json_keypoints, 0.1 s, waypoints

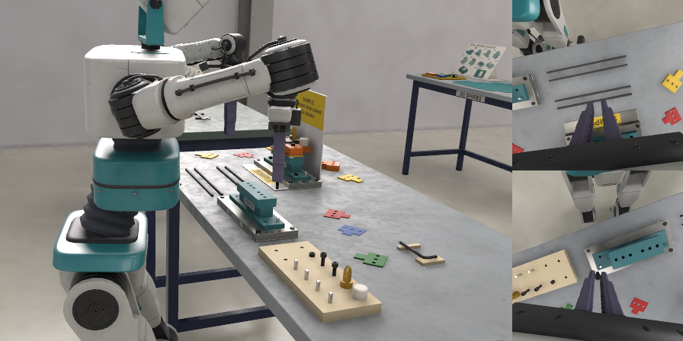R 362 -83 151, 1 -1 -100, 25 97 0, 12. L 301 380 152, 0 0 -100, -17 98 0, 17. Base. Camera 88 -1388 546, 16 95 -28, 99 -15 5
{"right": {"points": [361.5, -82.1, 271.4, 358.2, -98.5, 151.5, 366.4, -67.3, 151.3]}, "left": {"points": [301.0, 379.2, 271.9, 297.7, 397.5, 151.9, 304.1, 361.5, 151.8]}, "base": [0.0, 0.0, 0.000]}

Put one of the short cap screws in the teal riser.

{"right": {"points": [354.2, -59.3, 271.5, 354.2, -68.8, 151.5, 355.4, -48.9, 151.6]}, "left": {"points": [300.9, 379.5, 272.5, 297.9, 397.6, 152.5, 304.1, 361.5, 152.5]}}
